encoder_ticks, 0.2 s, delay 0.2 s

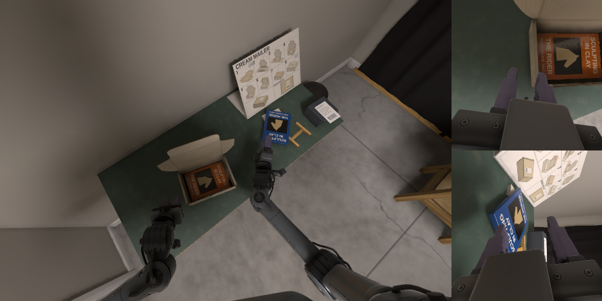R joints -3 7 -30 77 47 -4 -72, 543 -246 101, 91 -33 -23, 21 -9 97, 59. L joints -11 38 -57 131 63 -65 3, 325 180 165, 57 1 -82, 2 -100 0, 28. Torso joints 758. Base. Head -8 68. Camera 216 -8 885, 37 -5 -93, -14 -99 0
2019,2129,1709,2926,2580,1997,1232,59,1918,2478,1404,3542,2764,1311,2082,28,758,0,0,2048,1957,2822

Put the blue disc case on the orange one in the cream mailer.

2059,2103,1718,2809,2569,2050,1269,70,1918,2478,1404,3542,2762,1310,2083,28,758,0,0,2048,1957,2822
